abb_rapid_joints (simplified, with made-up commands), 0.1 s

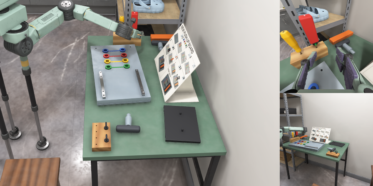R joints -84 101 97 89 138 92 -93, 648 568 150, -4 86 -51, 100 -1 -10, 58. Torso joints 606. Base. Camera 1365 -1124 1197, -28 71 -64, 91 41 6
MoveAbsJ [-84.0,101.1,96.8,89.5,137.6,92.4,-92.6], v10, fine, tool0;
g_MoveTo 58.4;
Set_torso [606.4];
Set_base [0.0,0.0,0.0];

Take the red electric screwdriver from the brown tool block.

MoveAbsJ [-76.2,102.0,103.4,78.5,138.1,99.9,-103.1], v500, fine, tool0;
Set_base [0.2,-0.1,0.0];
